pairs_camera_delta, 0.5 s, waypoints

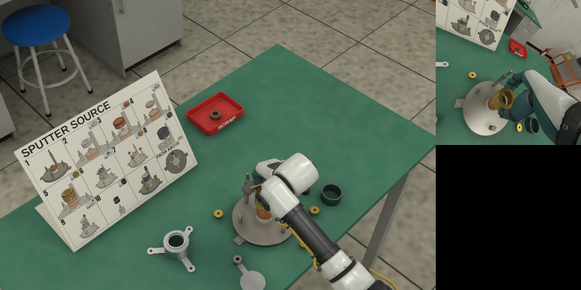R 119 123 1313, 1 67 74, -33 -70 64, 48, tips 15 14 125, 24 77 125, 6 77 125, -10 43 56, -22 42 51. Base. Camera 1166, -1 -67 -74

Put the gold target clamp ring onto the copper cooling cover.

position x=+2 y=+7 z=+7 grip=-14 thumb thumb_x=+1 thumb_y=+19 thumb_z=-3 index index_x=-1 index_y=-10 index_z=-2 middle middle_x=+0 middle_y=-10 middle_z=-2 ring ring_x=+0 ring_y=+0 ring_z=+0 little little_x=+0 little_y=+0 little_z=+0 | base forward=+0 left=+0 turn_left=+0.0
